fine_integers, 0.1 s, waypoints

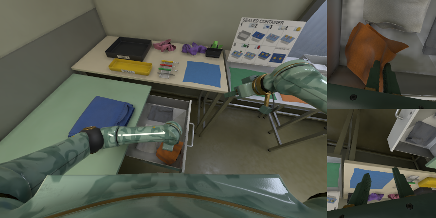R 462 -315 1028, 50 17 -85, -34 94 0, 44. L 313 -33 797, 14 -2 -99, 96 -23 15, 9. Base. Head 0 56. Camera 124 0 1403, 56 0 -83, 0 -100 0
46222,-31534,102752,-4425,25551,1210,4379,31317,-3252,79674,23738,18831,1514,883,0,0,0,-17,9757

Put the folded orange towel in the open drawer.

46236,-31515,102756,-4457,25558,1188,4379,34316,-4257,76674,23489,18660,1822,812,-1,2,-2,85,9698
